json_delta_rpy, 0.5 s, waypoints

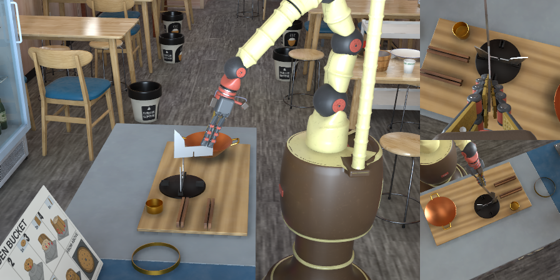R 506 115 203, 36 6 -93, 12 -99 -2, 2. Camera 702 1942 1052, -10 -90 -42, -99 11 0

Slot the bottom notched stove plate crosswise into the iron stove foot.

{"arm": {"position": {"x": 41.3, "y": -7.4, "z": -39.9}, "rotation": {"roll": -0.2, "pitch": -0.7, "yaw": -15.0}, "grip": 0.00}}
